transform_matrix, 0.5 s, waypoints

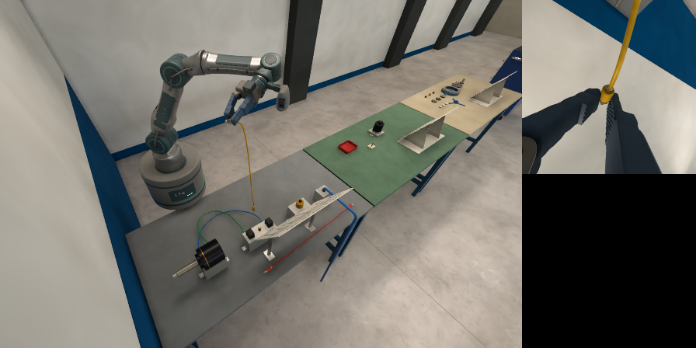R 505 204 763, 39 -83 -38, 91 43 1, 15. Base. Camera 1124 -64 1196, -59 36 -72, 51 86 2
matrix: -0.159 0.905 0.395 0.505 0.351 0.425 -0.834 0.204 -0.923 0.006 -0.385 0.763; gripper: 0.015
base: 0.000 0.000 0.000

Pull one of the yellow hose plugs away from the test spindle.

matrix: -0.159 0.905 0.394 0.505 0.351 0.425 -0.834 0.204 -0.923 0.006 -0.385 0.763; gripper: 0.000
